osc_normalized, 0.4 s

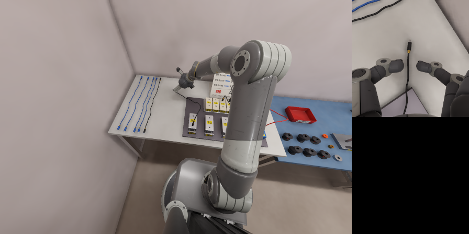R 693 298 903, 33 45 -83, 86 -50 7, 23, tips 0 -25 158, 30 125 156, 0 22 160, -30 125 157. Base. Head 13 57. Camera 9 172 1547, 53 12 -84, 22 -98 0

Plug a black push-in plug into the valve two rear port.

[0.055, 0.052, -0.141, 0.020, -0.007, -0.031, 0.70, 0.000, 0.000, 0.000, 0.000, 0.000, 0.000, 0.000, 0.000, 0.000, 0.000, 0.000, 0.000, 0.000, 0.000, 0.000, 0.000, 0.000]
